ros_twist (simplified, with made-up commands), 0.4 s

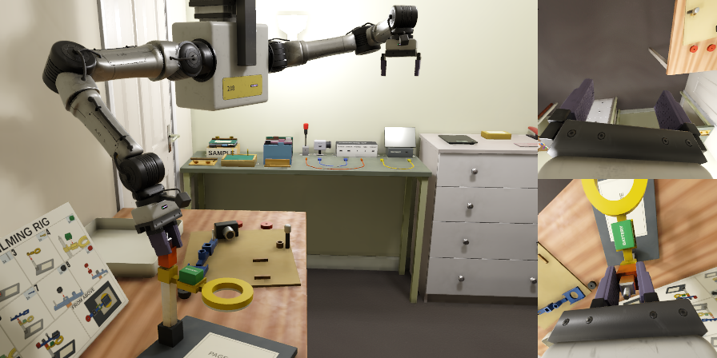R 371 -612 259, 34 5 -94, 17 -99 0, 28. L 521 280 591, 4 -7 -100, -97 -25 -2, 94. Base. Camera 1120 -1256 691, -57 77 -28, 81 59 0

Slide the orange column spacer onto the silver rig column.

right_twist: {linear: {x: 0.000, y: 0.000, z: -0.018}, angular: {x: -0.01, y: -0.01, z: 0.00}}
right_gripper: {position: 0.053}
left_twist: {linear: {x: 0.000, y: 0.000, z: 0.000}, angular: {x: 0.00, y: 0.00, z: 0.00}}
left_gripper: {position: 0.094}
cmd_vel: {linear: {x: 0.000, y: 0.000}, angular: {z: 0.000}}
